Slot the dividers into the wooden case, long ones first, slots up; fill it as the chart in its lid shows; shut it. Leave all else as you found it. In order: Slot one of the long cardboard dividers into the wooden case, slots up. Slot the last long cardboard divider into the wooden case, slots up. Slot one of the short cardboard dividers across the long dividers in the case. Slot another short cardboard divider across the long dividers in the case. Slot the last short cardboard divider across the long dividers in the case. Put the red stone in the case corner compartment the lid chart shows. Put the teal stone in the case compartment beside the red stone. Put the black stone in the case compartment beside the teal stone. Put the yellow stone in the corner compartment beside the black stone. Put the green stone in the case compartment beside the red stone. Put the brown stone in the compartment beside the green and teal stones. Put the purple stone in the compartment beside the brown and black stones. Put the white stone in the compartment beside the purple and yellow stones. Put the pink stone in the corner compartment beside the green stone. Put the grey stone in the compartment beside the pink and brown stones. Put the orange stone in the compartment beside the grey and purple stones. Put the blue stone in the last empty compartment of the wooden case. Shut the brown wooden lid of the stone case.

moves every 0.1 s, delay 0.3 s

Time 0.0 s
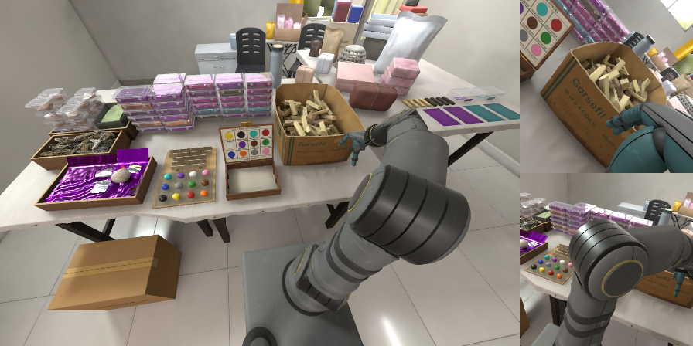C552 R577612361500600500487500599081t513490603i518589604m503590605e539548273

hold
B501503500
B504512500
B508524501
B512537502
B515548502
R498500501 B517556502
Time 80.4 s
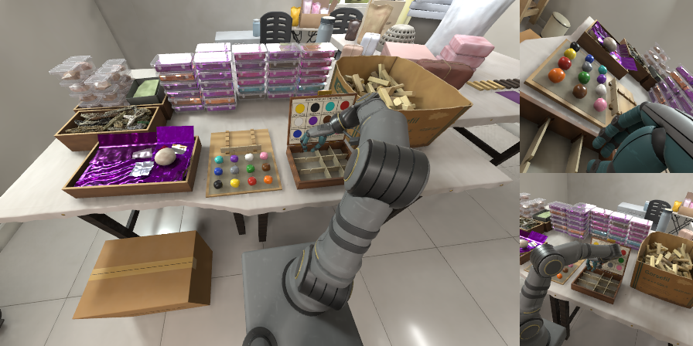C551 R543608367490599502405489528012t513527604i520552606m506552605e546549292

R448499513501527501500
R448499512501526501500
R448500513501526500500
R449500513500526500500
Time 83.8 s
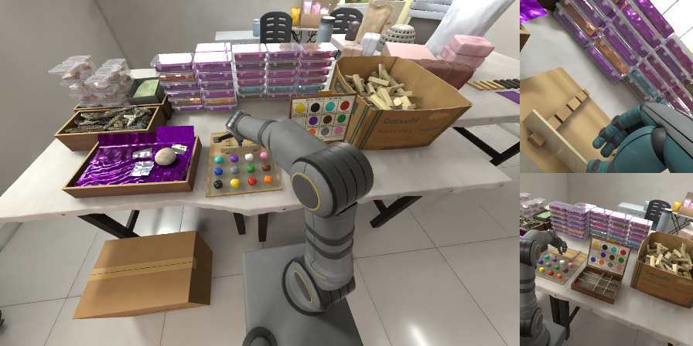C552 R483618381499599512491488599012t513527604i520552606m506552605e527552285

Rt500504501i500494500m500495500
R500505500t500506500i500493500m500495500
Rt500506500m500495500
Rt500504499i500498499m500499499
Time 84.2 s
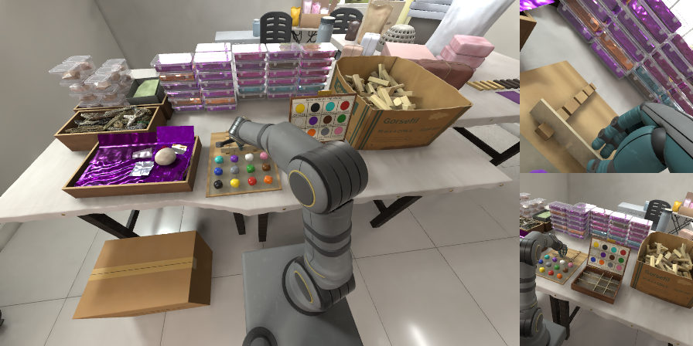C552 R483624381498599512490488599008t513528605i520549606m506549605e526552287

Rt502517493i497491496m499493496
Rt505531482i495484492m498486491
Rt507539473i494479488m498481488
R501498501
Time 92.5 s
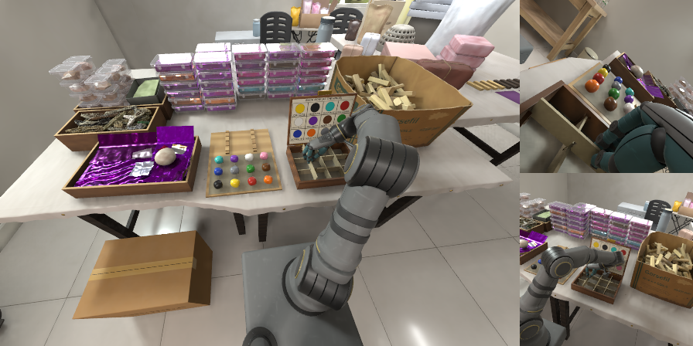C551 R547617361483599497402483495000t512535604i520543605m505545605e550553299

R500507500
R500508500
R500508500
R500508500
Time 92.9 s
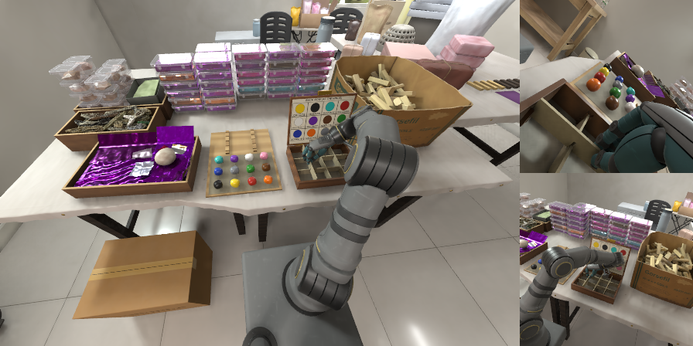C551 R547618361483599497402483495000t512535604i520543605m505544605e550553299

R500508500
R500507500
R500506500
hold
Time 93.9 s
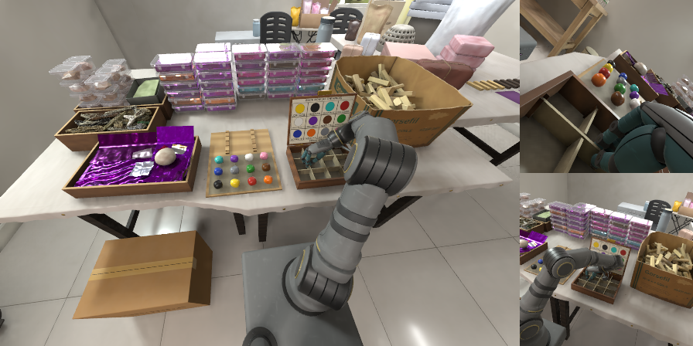C551 R547622361483599497402483495000t512535604i520543605m505544605e551554300

Rt501499499i501502499m500502499
Rt501498500i500503500m500503500
Rt501495500i500507499m500506500
Ri500506500m500504501
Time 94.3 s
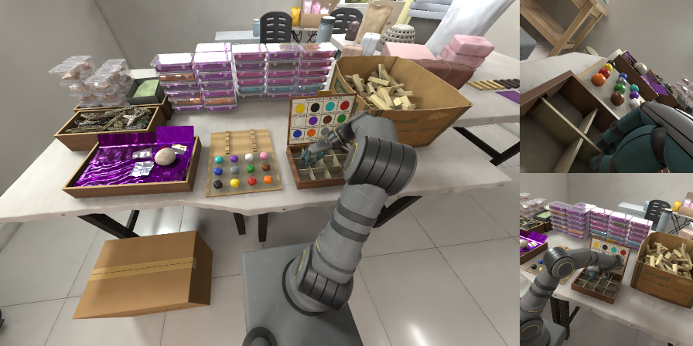C552 R549626358483599497402483496000t511532604i519545606m505546605e552558297

R500498500
R500491500i501501500
R499482499500501500500t500497500i501503500m500503500
R498471499499507500500t500491500i500508500m500508499
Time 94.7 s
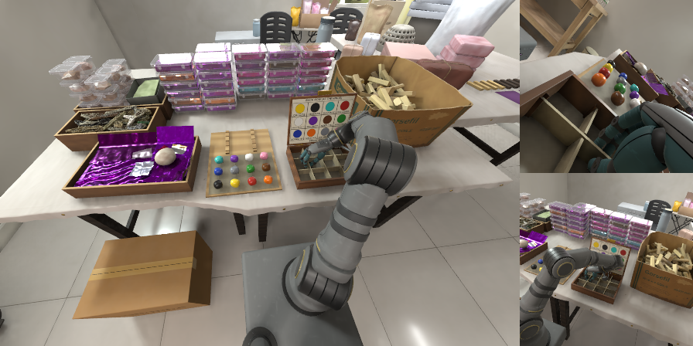C552 R549626358483599497402483496010t512528604i519550605m505551605e552558297

R496465499498513500500t500486500i500513500m500513499
R490464499497519500500i500511500m500511500
R482468499496523499500
R474475498495525499500
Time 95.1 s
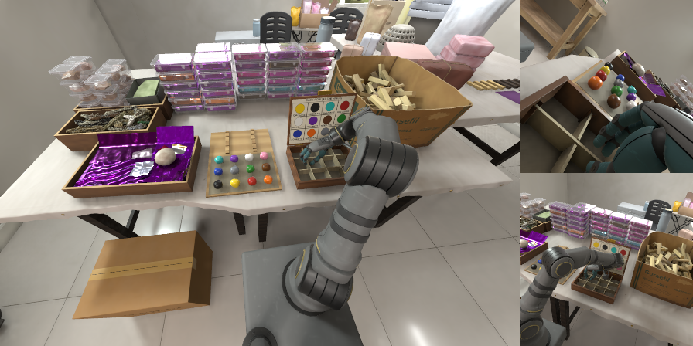C551 R547618361483599497401483497018t512524604i520555605m505555605e550553299

R470483497495525499500
R472489497496521500500
R478494498498516500500
R487497499
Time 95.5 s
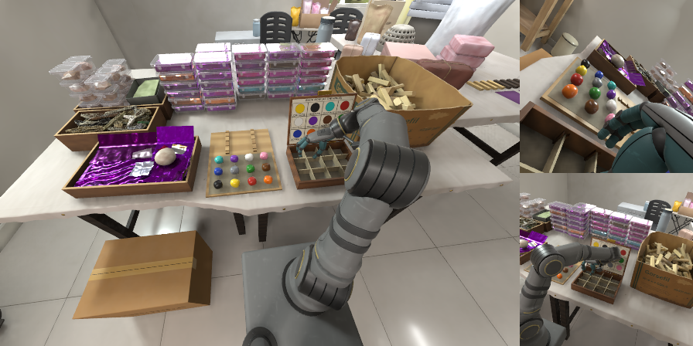C551 R542608361484599497403484519040t512513604i520565605m505565605e546548291

hold
R497499500
hold
hold
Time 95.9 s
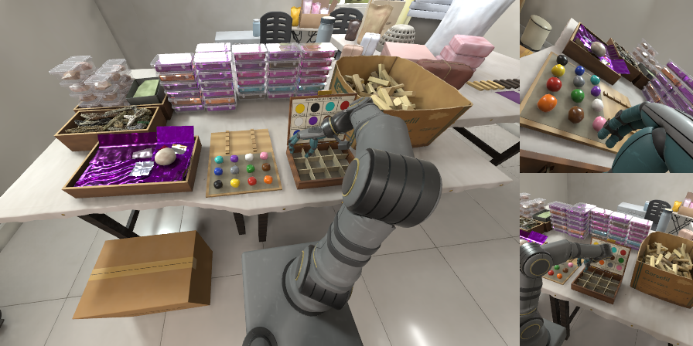C552 R537609357483599497409486539040t512513604i520566605m505566605e543549280

hold
hold
Rt500498501i499504501m500496499
Rt500491501i497511501m499483490
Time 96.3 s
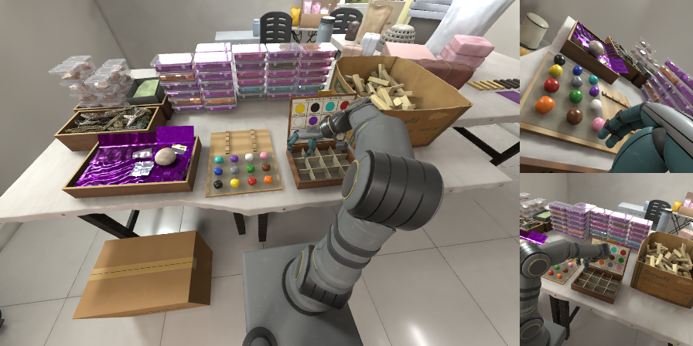C551 R534605360483599497409486539040t512513604i520566605m505566605e541545282

Rt500483501i495518500m499473473
Rt501480499i495518498m500478465
Ri495512497m501488472
Rt500493498i497505498m501499486
Rt500497499m501499493
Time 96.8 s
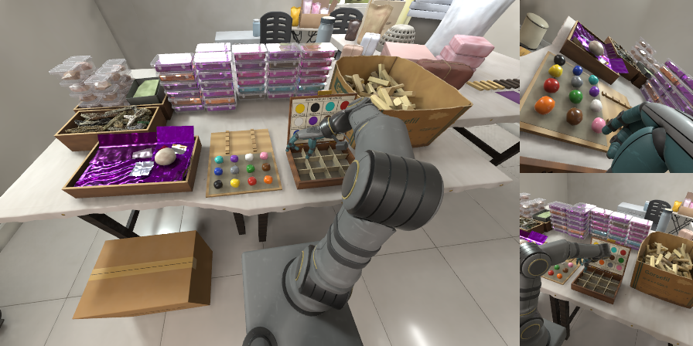C551 R534605360483599497409486539049t512500605i516581606m504542586e541545282

Rm500500496
hold
hold
hold
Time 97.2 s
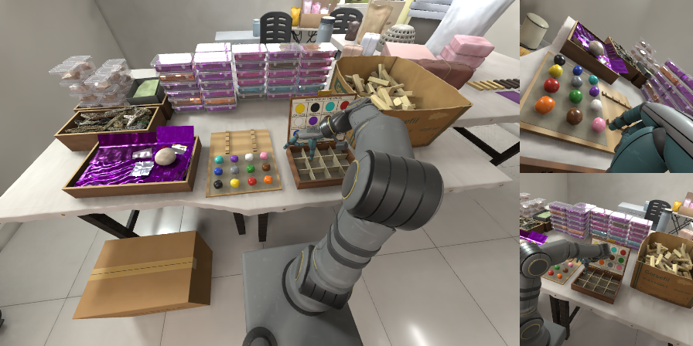C551 R534605360483599497409486539060t513490603i513589604m505537564e541545282

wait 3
R494501497499501499500t500504501i500497501
R486502494499503499500t500511501i500488501
R470503487500505497500t500516501i500483501
R457504481500507495500t500513500i500486500
R445505476500509494500t500511500i500488500
R439506473500510493500t500506500i500494500
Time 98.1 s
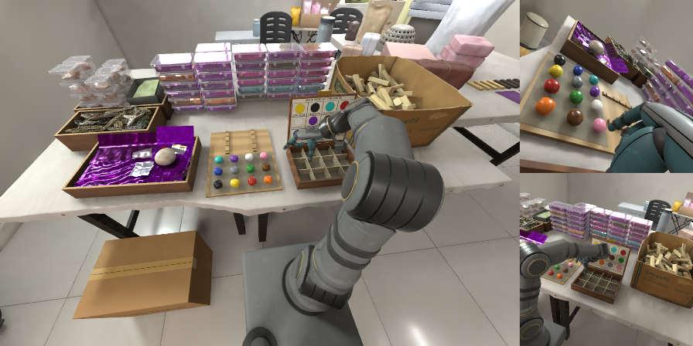C551 R532605359484599497409487540054t513494604i513584605m505537563e541545281

R436507472500510493500t500506500i500495500
R436508471500510493500
R440512473500510493500t500503500i500496500
R446516476501509494500t501516497i502483497m500500498
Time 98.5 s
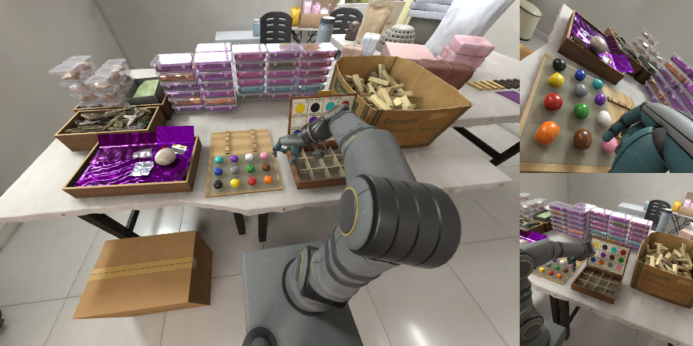C551 R518607353489599498412491548030t513509605i513567605m505537563e535543269

R461520483501508495500t500501500i500498500m500500499
R476520489i499505501m500500501
R489515495500504498500m500500501
hold
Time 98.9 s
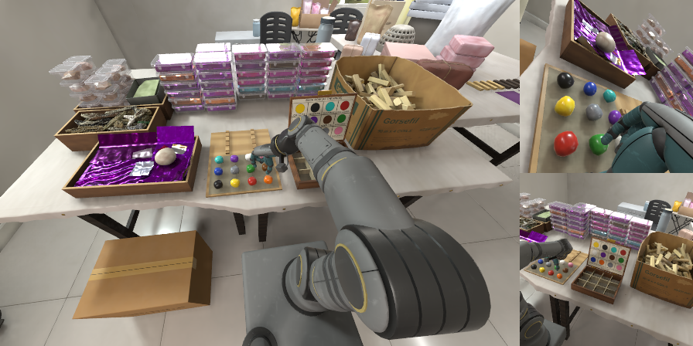C552 R503613343496600499417497556024t513513604i513563605m505537563e533548255

hold
hold
R501500501
hold
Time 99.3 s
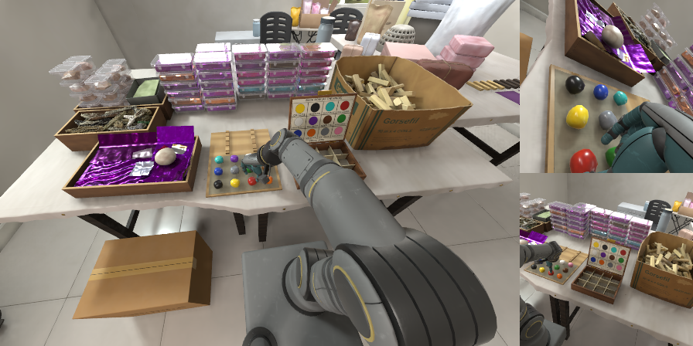C552 R495619339500600500421500561024t513514604i512565606m505537562e533548253

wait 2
R501508501
R501516502500499501500t500504500i500496500
R501521502t500506500i500494500
R501520501t500506500i500494500
R501514501t500505500i500494500
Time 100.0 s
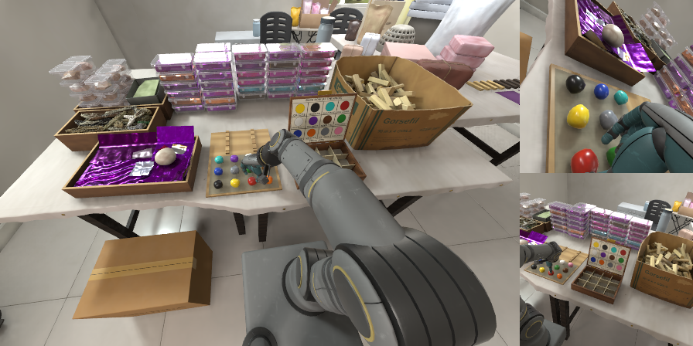C552 R495620339500600500421500562024t513514605i512565606m505537562e533548253

Rt500504500i500494500
Rt500503499i501495499
Rt500507498i501491497m500500497
Rt500508498i501491497
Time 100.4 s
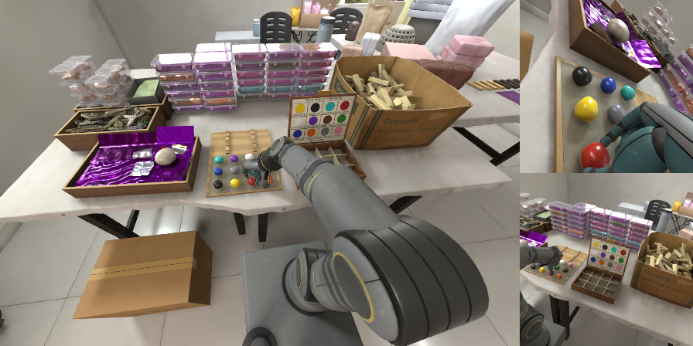C552 R495626339499600500421500561017t513519605i512560606m505537562e533548256

hold
R500499500m500500497
R500492500
R501483501m500500497
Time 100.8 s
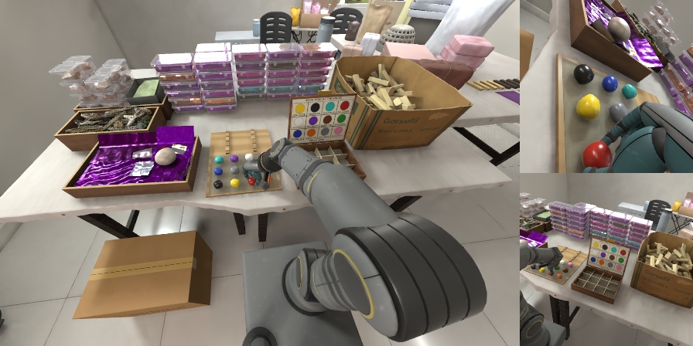C552 R495626339499600500421500561016t513519604i512558605m505537560e534548256

R504466503
R511455506m500500498
R528457513
R546469520m500500498
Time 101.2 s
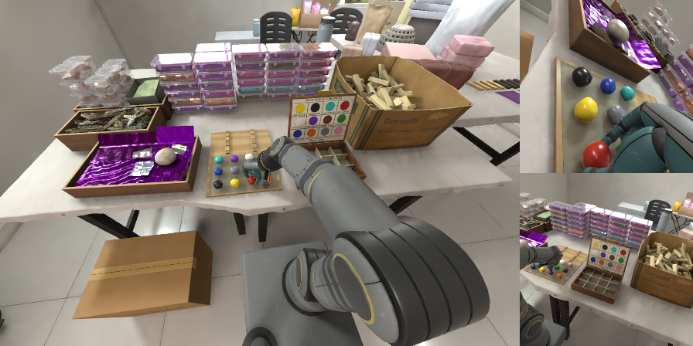C552 R495624339499600500421500561016t513519604i512558605m505537557e533548255

R559484526
R566494529
R568498530m500501498
R570500530
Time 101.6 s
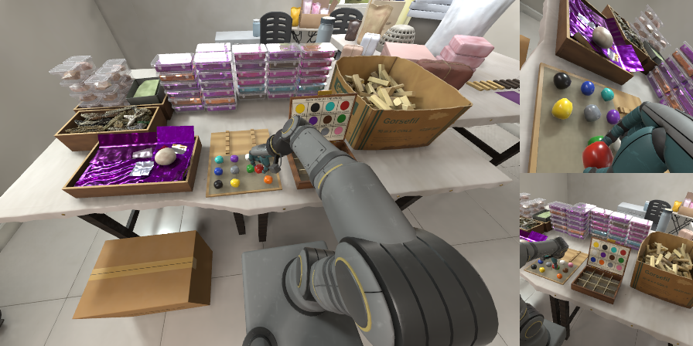C552 R504612343499600500421500561016t513519604i512558605m505537555e533548253

R570500530
R570501530
R569501530
R569501530
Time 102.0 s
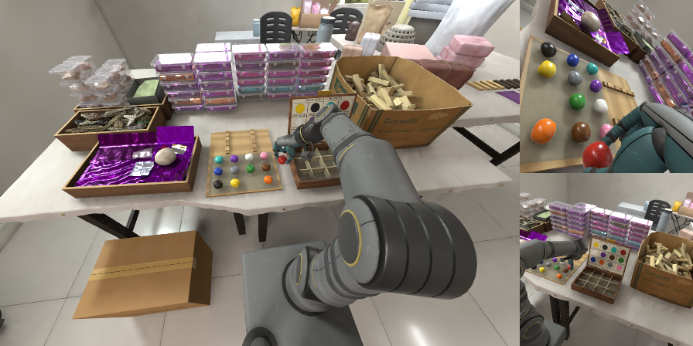C552 R524611352499600499421500561016t513519604i512558605m505538553e536547262

R569501530
R569501530501501499500
R569501530
R569501530
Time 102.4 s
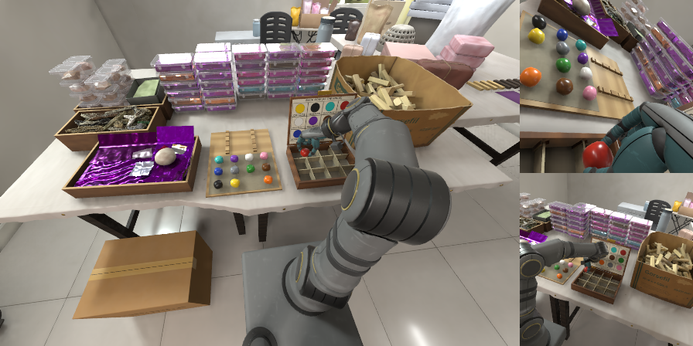C552 R546611361499600499421500561016t513519604i512558605m505538552e541548275

R567502529
R563505527
R549510521
R533514515
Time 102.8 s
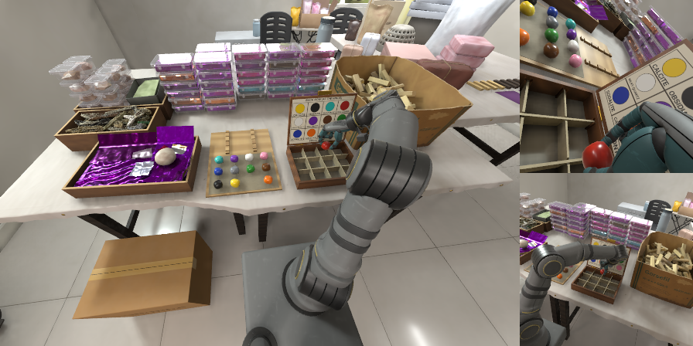C551 R565607374499600500421500561016t513519604i512558605m505538552e547549292

R517512508
hold
hold
hold
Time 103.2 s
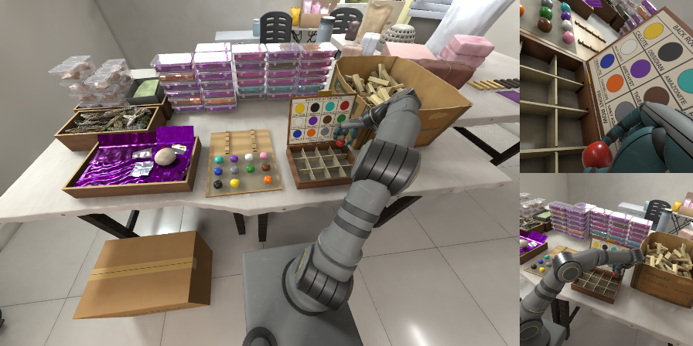C552 R580614379499600500421500561016t513519604i512558605m505538552e557562302

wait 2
R500506500
R500514499
R500522499500499500500
R500525500
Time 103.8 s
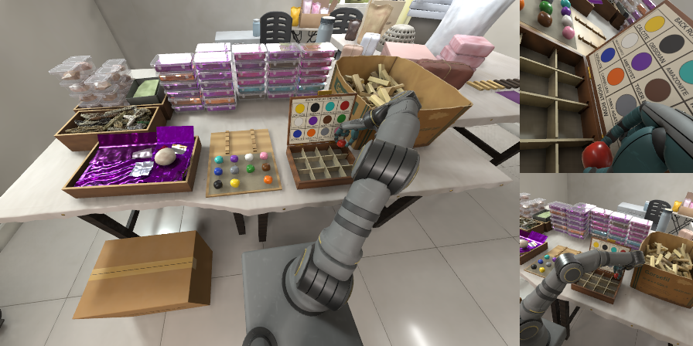C551 R581612381500600500421500561016t513519604i512558605m505538552e558559304

R500524500
R500520500t500506499i501494499
R500513500t500502500i500498500
R500508500t500499500i500501500
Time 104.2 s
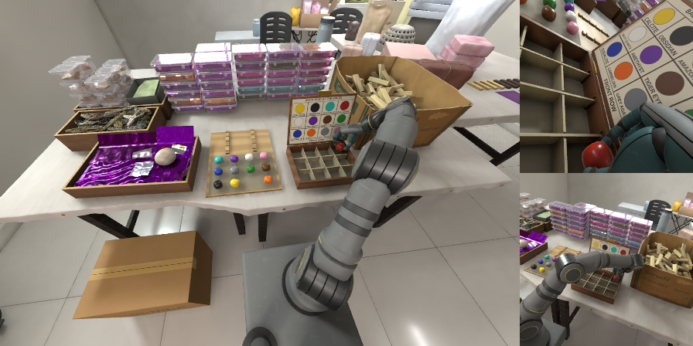C551 R581616380500600500421500561016t513519604i512558605m505538552e558560304

Rt500499500i500501500
Rt500499500i500501500
hold
Rt500498500
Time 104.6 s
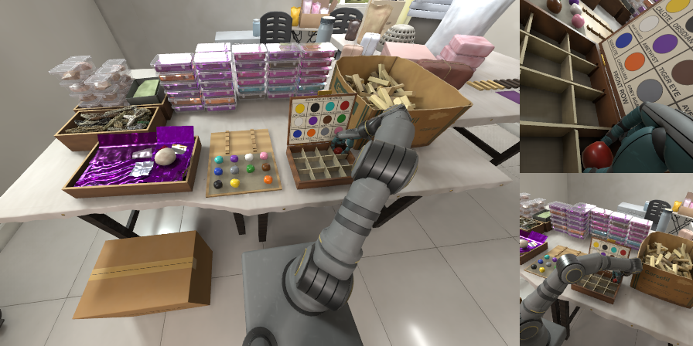C551 R581622380500600500420500560017t512518604i512559605m505538552e558560305

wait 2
R500495500
R498485500t500497500i500502500
R493467499t500493500i500506500
R484454498500501500500i500506499
R466459497t500498500i500503500m500499504
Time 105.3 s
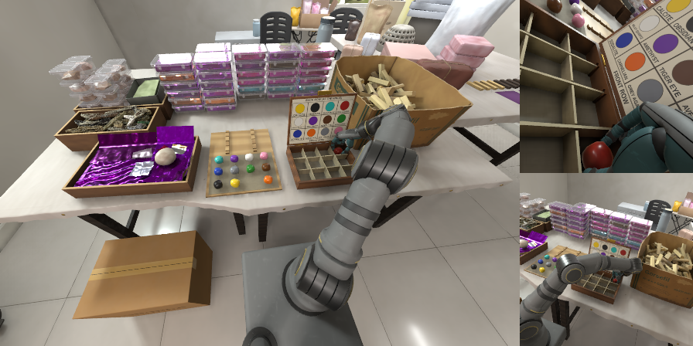C551 R581622380500600500420500560018t512518604i512559605m505538552e558560305

R447473495m500498506
R432488493m500499506
R426496492i501500500m500500505
R424499492m500501504
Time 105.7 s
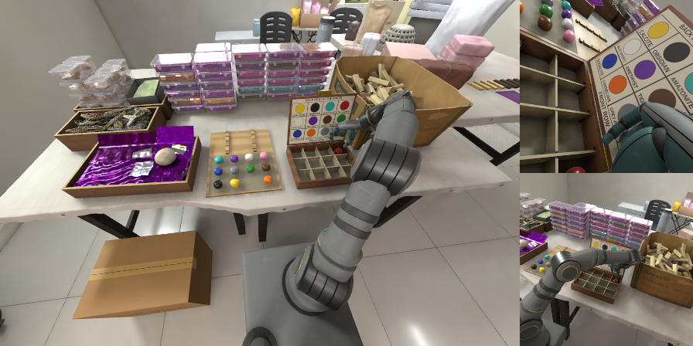C551 R575610380500600500421500561026t512513604i512565605m505537555e555557302

R423501492m500500503
R423501492m500500502
R423501492
R424501492
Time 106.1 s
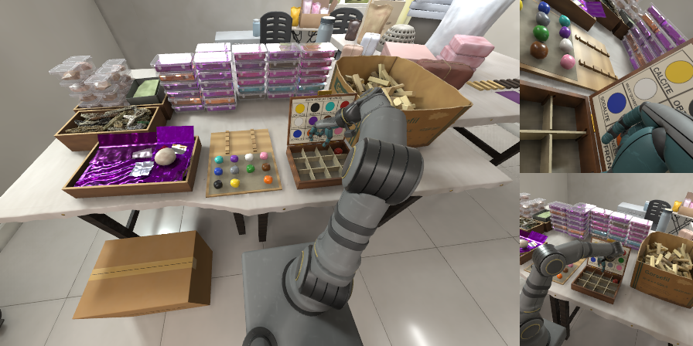C551 R552608378500600500421500561025t512513604i513565605m505537561e546550294

R423501492
R423501492
R423501492
R424501492
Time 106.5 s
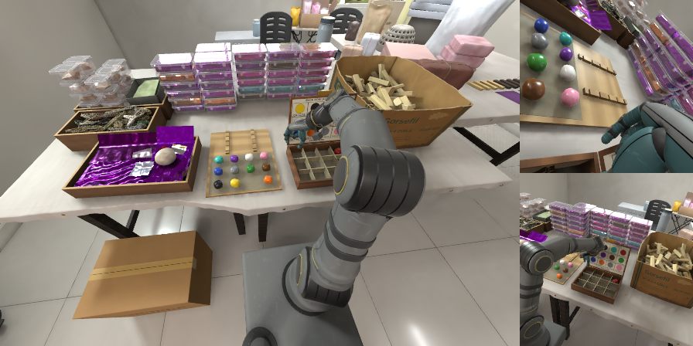C552 R531612372500600500421500562025t512513604i513565605m505536562e541550284

R424501492
R424500493
R423501493
R423501493
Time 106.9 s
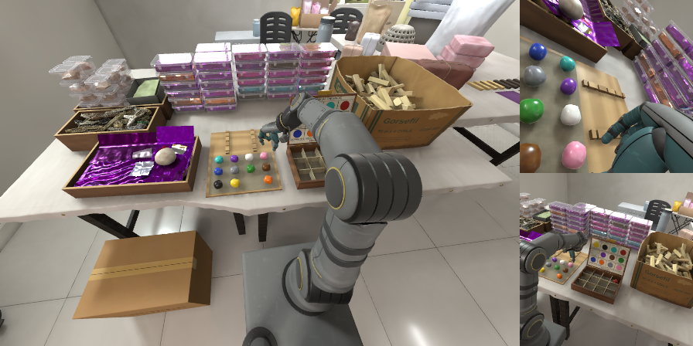C552 R507613370501600500421500562025t512513604i513565605m505536562e537549280

R423502492
R427505492
R434509493
R451515495
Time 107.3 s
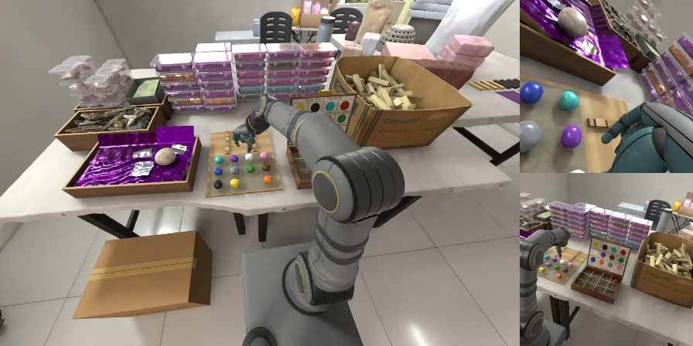C552 R487613368501600500421501562025t512513604i513565605m505536562e533550282

R469518497
R485515499
hold
hold
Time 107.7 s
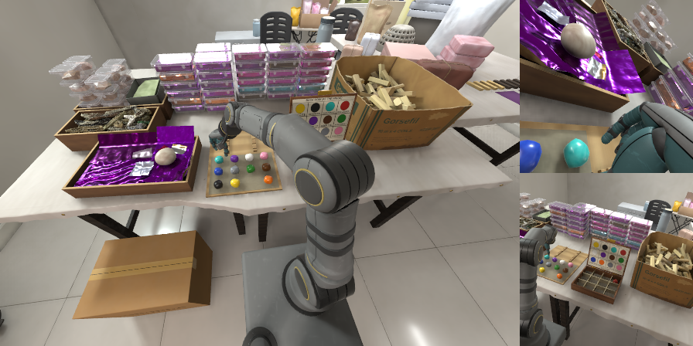C552 R464616366501600500421500561025t512513604i513565605m505536562e528552287

hold
hold
hold
hold
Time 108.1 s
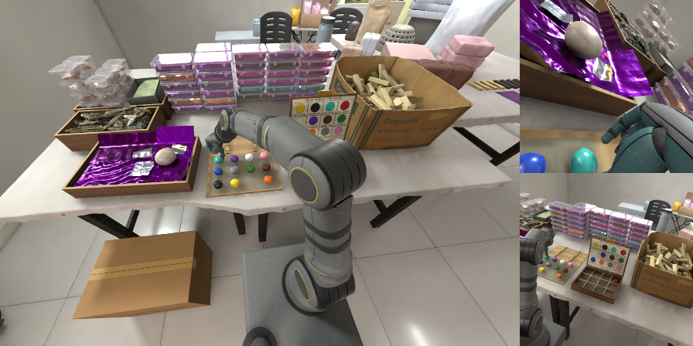C552 R462620365500600500421500561025t512513604i513565605m505536562e526553289

hold
R502500500
hold
hold
R501499501
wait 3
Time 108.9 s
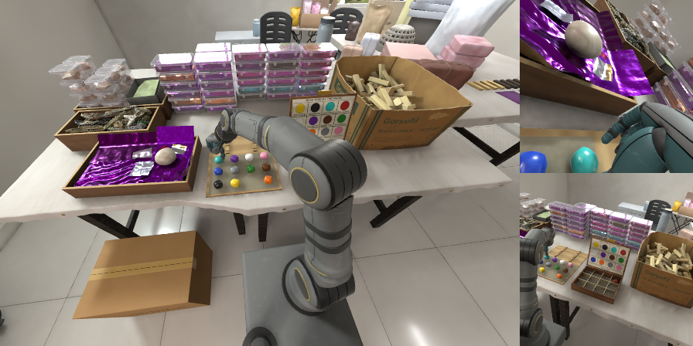C552 R462620365500600500421500562025t512513604i513565605m505536562e527553288

R501508500
R501515500500499500500t501503500i500498500
R501521500t501505500i500496500
R501520500t500505500i500496500
R500514500t500504500i500496500
Rt500504500i500496500
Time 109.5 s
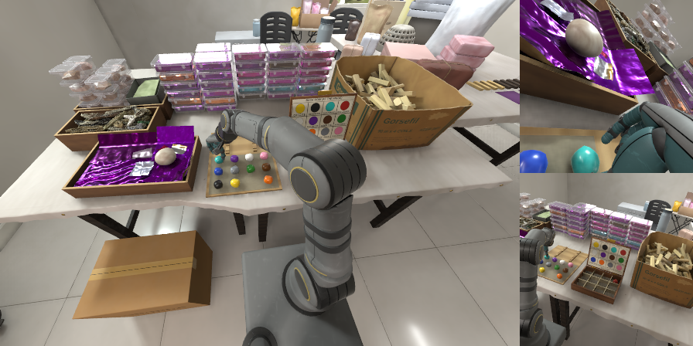C552 R462621365500600500421500561024t512514604i513565605m505536562e527553289

Rt500504500i500496500
Rt499500500i499500500
Rt500504499i500496499m500500499
Rt501508498i501492498m500500497
